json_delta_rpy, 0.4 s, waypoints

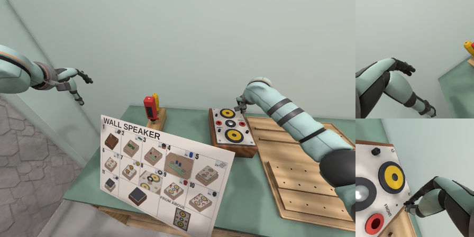R 739 -220 126, 8 -33 -94, 97 25 0, 1, tips 13 30 105, 13 50 106, 6 37 56. L 540 397 317, 34 6 -94, -92 -18 -35, 81, tips 13 8 104, 18 -86 105, 3 -87 105. Base. Head 9 29. Camera 205 15 525, 73 13 -67, 15 -99 -3

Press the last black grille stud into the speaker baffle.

{"right": {"position": {"x": -0.5, "y": -1.3, "z": -3.4}, "rotation": {"roll": 0.1, "pitch": 0.0, "yaw": -0.1}, "grip": 0.00, "thumb": {"thumb_x": 0.7, "thumb_y": 7.1, "thumb_z": -1.9}, "index": {"index_x": 1.0, "index_y": -7.0, "index_z": -2.0}, "middle": {"middle_x": -0.1, "middle_y": 0.0, "middle_z": -0.2}}, "left": {"position": {"x": -0.8, "y": -0.5, "z": 0.6}, "rotation": {"roll": 0.1, "pitch": 0.1, "yaw": 0.6}, "index": {"index_x": 0.0, "index_y": -0.2, "index_z": -0.1}, "middle": {"middle_x": 0.1, "middle_y": 0.5, "middle_z": -0.2}}, "base": {"forward": 0.0, "left": 0.2, "turn_left": 0.0}}
